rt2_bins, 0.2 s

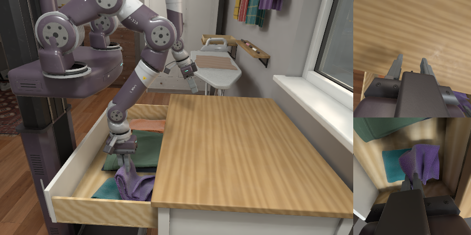R 203 -162 131, 6 1 -100, 100 -2 6, 10. L 449 252 303, 40 6 -91, 7 -100 -4, 49. Base. Camera 398 -873 680, -2 90 -43, 100 4 3

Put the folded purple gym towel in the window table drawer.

0 114 128 114 126 132 128 240 128 128 128 128 128 128 121 128 128 128
